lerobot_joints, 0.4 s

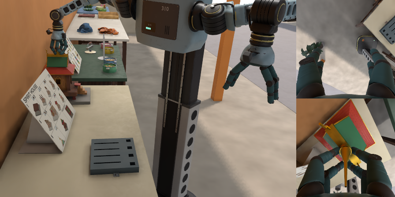R joints 61 114 -98 73 114 -61 118, 157 -717 1044, 0 1 -100, -97 -24 0, 20, tips 19 -18 130, 19 18 131, -19 4 126, -19 -6 126. L joints 56 116 -53 114 -75 89 -87, 303 504 1217, 0 0 -100, 0 -100 0, 112, tips 19 66 131, 19 -66 131, -19 -66 131, -19 66 131. Torso joints 876. Base. Camera 1070 760 1500, -70 -58 -40, -66 75 6
{"right_j1.pos": 60.6, "right_j2.pos": 113.6, "right_j3.pos": -98.3, "right_j4.pos": 72.7, "right_j5.pos": 114.2, "right_j6.pos": -61.2, "right_j7.pos": 117.8, "right_grip.pos": 18, "right_thumb_x.pos": 18.5, "right_thumb_y.pos": -17.8, "right_thumb_z.pos": 130.2, "right_index_x.pos": 18.6, "right_index_y.pos": 18.1, "right_index_z.pos": 130.8, "right_middle_x.pos": -18.6, "right_middle_y.pos": 4.3, "right_middle_z.pos": 126.1, "right_ring_x.pos": -18.6, "right_ring_y.pos": -6.1, "right_ring_z.pos": 126.5, "left_j1.pos": 55.6, "left_j2.pos": 116.0, "left_j3.pos": -53.0, "left_j4.pos": 114.1, "left_j5.pos": -74.7, "left_j6.pos": 89.0, "left_j7.pos": -87.2, "left_grip.pos": 100, "left_thumb_x.pos": 18.6, "left_thumb_y.pos": 66.1, "left_thumb_z.pos": 131.0, "left_index_x.pos": 18.6, "left_index_y.pos": -66.2, "left_index_z.pos": 131.0, "left_middle_x.pos": -18.6, "left_middle_y.pos": -66.2, "left_middle_z.pos": 131.0, "left_ring_x.pos": -18.6, "left_ring_y.pos": 66.2, "left_ring_z.pos": 131.0, "t1.pos": 876.3, "forward.pos": 0.0, "left.pos": 0.0, "turn_left.pos": 0.0}

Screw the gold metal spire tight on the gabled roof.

{"right_j1.pos": 60.8, "right_j2.pos": 112.9, "right_j3.pos": -98.0, "right_j4.pos": 72.3, "right_j5.pos": 114.0, "right_j6.pos": -61.5, "right_j7.pos": 135.1, "right_grip.pos": 4, "right_thumb_x.pos": 18.7, "right_thumb_y.pos": 4.5, "right_thumb_z.pos": 120.5, "right_index_x.pos": 18.6, "right_index_y.pos": -15.7, "right_index_z.pos": 112.8, "right_middle_x.pos": -18.6, "right_middle_y.pos": -14.1, "right_middle_z.pos": 115.3, "right_ring_x.pos": -18.6, "right_ring_y.pos": 12.4, "right_ring_z.pos": 115.7, "left_j1.pos": 55.5, "left_j2.pos": 116.0, "left_j3.pos": -53.1, "left_j4.pos": 114.1, "left_j5.pos": -74.7, "left_j6.pos": 88.9, "left_j7.pos": -87.2, "left_grip.pos": 100, "left_thumb_x.pos": 18.6, "left_thumb_y.pos": 66.1, "left_thumb_z.pos": 131.0, "left_index_x.pos": 18.6, "left_index_y.pos": -66.2, "left_index_z.pos": 131.0, "left_middle_x.pos": -18.6, "left_middle_y.pos": -66.2, "left_middle_z.pos": 131.0, "left_ring_x.pos": -18.6, "left_ring_y.pos": 66.2, "left_ring_z.pos": 131.0, "t1.pos": 877.0, "forward.pos": 0.0, "left.pos": 0.0, "turn_left.pos": 0.0}
